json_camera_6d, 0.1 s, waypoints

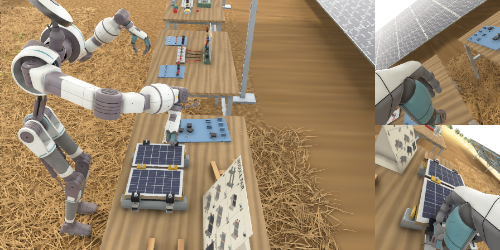R -70 91 1845, -2 82 57, -34 53 -78, 0, tips 24 43 133, 28 71 136, 9 56 79. L -319 -509 2403, -2 82 57, -100 -3 2, 40, tips 21 -28 153, 33 -89 155, 9 -88 155. Base. Camera 1232, 2 -83 -56
{"right": {"position": [-0.070, 0.091, 1.845], "rotation": [0.941, 0.205, -0.267, -0.337, 0.529, -0.779], "gripper": 0.000, "thumb": [0.024, 0.043, 0.133], "index": [0.028, 0.071, 0.136], "middle": [0.009, 0.056, 0.079]}, "left": {"position": [-0.319, -0.509, 2.403], "rotation": [-0.031, 0.568, -0.822, -0.999, -0.033, 0.015], "gripper": 0.040, "thumb": [0.021, -0.028, 0.153], "index": [0.033, -0.089, 0.155], "middle": [0.009, -0.088, 0.155]}, "base": [0.000, 0.000, 0.000]}

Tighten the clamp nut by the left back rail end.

{"right": {"position": [-0.069, 0.090, 1.846], "rotation": [0.943, 0.200, -0.266, -0.333, 0.526, -0.783], "gripper": 0.000, "thumb": [0.026, 0.055, 0.128], "index": [0.029, 0.058, 0.129], "middle": [0.009, 0.056, 0.079]}, "left": {"position": [-0.318, -0.508, 2.404], "rotation": [-0.031, 0.568, -0.823, -0.999, -0.033, 0.015], "gripper": 0.040, "thumb": [0.021, -0.028, 0.153], "index": [0.034, -0.089, 0.155], "middle": [0.009, -0.088, 0.155]}, "base": [0.000, 0.000, 0.000]}
